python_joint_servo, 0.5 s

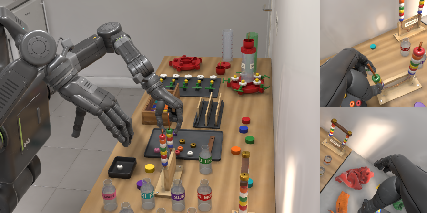R joints 134 58 -78 98 -87 103 -140, 436 -302 432, 0 0 -100, 100 0 0, 96, tips 15 -12 123, 21 106 124, 4 106 125, -13 107 122, -28 104 102. L joints 119 59 -109 120 73 -53 75, 487 166 177, 0 -34 -94, -100 1 0, 16, tips 15 -26 124, 15 -68 125, 7 -44 70, -10 -41 62, -22 -40 56. Torso joints 234. Base. Camera 745 -1081 914, -20 87 -46, 98 20 -5
right.servo_j([2.332, 1.020, -1.354, 1.717, -1.527, 1.801, -2.440])
right.gripper.move(0.096)
right.move_thumb(0.015, -0.012, 0.123)
right.move_index(0.021, 0.106, 0.124)
right.move_middle(0.004, 0.106, 0.125)
right.move_ring(-0.013, 0.107, 0.122)
right.move_little(-0.028, 0.104, 0.102)
left.servo_j([2.073, 1.036, -1.898, 2.101, 1.280, -0.920, 1.313])
left.gripper.move(0.016)
left.move_thumb(0.015, -0.026, 0.124)
left.move_index(0.015, -0.068, 0.125)
left.move_middle(0.007, -0.044, 0.070)
left.move_ring(-0.010, -0.041, 0.062)
left.move_little(-0.022, -0.040, 0.056)
torso.move(0.234)
base.move(0.000, 0.000, 0.000)

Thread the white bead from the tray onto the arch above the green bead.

right.servo_j([2.331, 1.020, -1.355, 1.717, -1.528, 1.800, -2.440])
left.servo_j([2.065, 1.180, -1.945, 2.014, 1.380, -0.844, 1.043])
left.move_thumb(0.015, -0.025, 0.124)
left.move_middle(0.007, -0.044, 0.074)
left.move_ring(-0.010, -0.041, 0.065)
left.move_little(-0.022, -0.040, 0.059)
